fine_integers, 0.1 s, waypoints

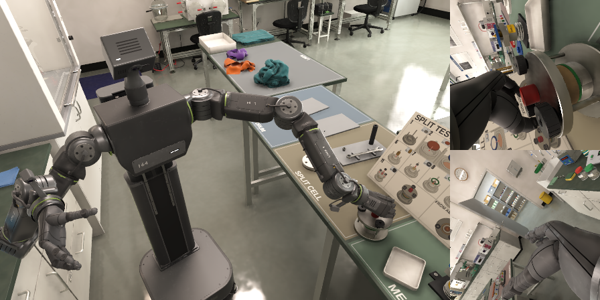R 476 -272 409, 69 73 4, 71 -65 -27, 81, tips 13 -10 103, 18 89 104, 3 90 105, -11 90 102, -24 88 86. L 647 536 88, -2 82 -58, -100 -2 0, 20, tips 13 -16 104, 13 -62 105, 5 -37 62, -8 -34 55, -18 -33 50. Base. Camera 936 -199 852, -70 39 -60, 54 84 -8
47562,-27154,40894,-17063,-4717,-15853,8060,1253,-1035,10329,1775,8899,10427,330,8962,10528,-1055,8990,10218,-2366,8785,8576,64688,53606,8823,-16687,16263,8645,2030,1258,-1645,10441,1296,-6218,10541,523,-3653,6202,-841,-3389,5510,-1803,-3264,4990,0,0,0

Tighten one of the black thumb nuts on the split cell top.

47561,-27198,40877,-17049,-4726,-15861,8060,1252,-1034,10329,1776,8898,10428,330,8961,10529,-1056,8989,10218,-2366,8784,8577,64660,53531,8793,-18488,14779,9607,2036,1245,-1660,10441,1294,-6253,10541,521,-3638,6066,-842,-3390,5521,-1736,-3240,4929,-18,-10,-3
